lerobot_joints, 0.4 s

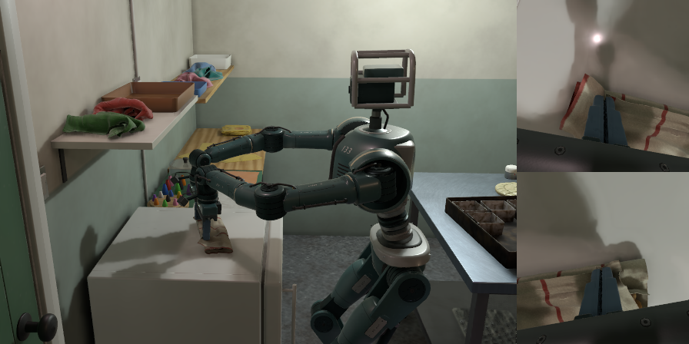R joints 90 7 -97 47 93 -80 20, 618 -70 54, 7 2 -100, 34 -94 0, 2. L joints 84 17 -86 69 80 -89 70, 565 85 50, 5 2 -100, 33 -94 0, 2. Torso joints 368. Base. Camera 320 1575 773, 5 -95 -32, -100 -5 0
{"right_j1.pos": 89.7, "right_j2.pos": 7.4, "right_j3.pos": -97.4, "right_j4.pos": 46.9, "right_j5.pos": 93.4, "right_j6.pos": -80.5, "right_j7.pos": 19.7, "right_grip.pos": 1, "left_j1.pos": 83.5, "left_j2.pos": 17.3, "left_j3.pos": -85.6, "left_j4.pos": 68.5, "left_j5.pos": 80.3, "left_j6.pos": -88.9, "left_j7.pos": 70.3, "left_grip.pos": 2, "t1.pos": 367.9, "forward.pos": 0.0, "left.pos": 0.0, "turn_left.pos": 0.0}

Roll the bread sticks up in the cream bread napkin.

{"right_j1.pos": 89.2, "right_j2.pos": 6.3, "right_j3.pos": -97.5, "right_j4.pos": 44.9, "right_j5.pos": 93.5, "right_j6.pos": -80.9, "right_j7.pos": 18.7, "right_grip.pos": 0, "left_j1.pos": 83.3, "left_j2.pos": 17.3, "left_j3.pos": -85.8, "left_j4.pos": 68.2, "left_j5.pos": 80.2, "left_j6.pos": -88.6, "left_j7.pos": 70.0, "left_grip.pos": 0, "t1.pos": 366.8, "forward.pos": 0.0, "left.pos": 0.0, "turn_left.pos": 0.0}
